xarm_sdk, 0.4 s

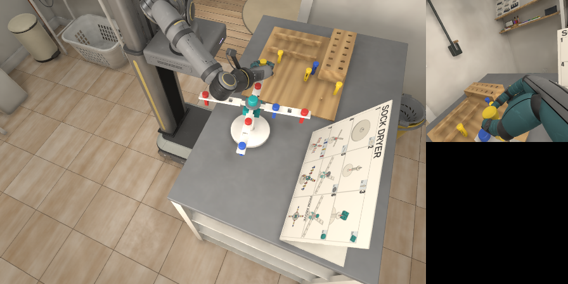R 444 -148 1095, -24 87 -43, 97 25 -4, 9, tips 13 25 104, 13 55 105, 6 38 53. Base. Camera 595 -787 1717, -26 43 -87, 91 40 -7
arm.set_servo_cartesian([443.8, -148.5, 1094.7, -174.9, -64.7, 99.8])
arm.set_gripper_position(97)
arm.move_thumb(12.5, 24.9, 104.1)
arm.move_index(13.5, 55.3, 105.1)
arm.move_middle(5.6, 38.1, 53.1)
base.move(0.0, 0.0, 0.0)

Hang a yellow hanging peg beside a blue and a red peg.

arm.set_servo_cartesian([439.8, -147.3, 1090.5, -176.9, -65.5, 102.1])
arm.set_gripper_position(0)
arm.move_thumb(13.5, 27.9, 103.1)
arm.move_index(13.5, 51.3, 104.1)
arm.move_middle(5.7, 36.9, 56.3)
base.move(0.0, -0.1, 0.0)
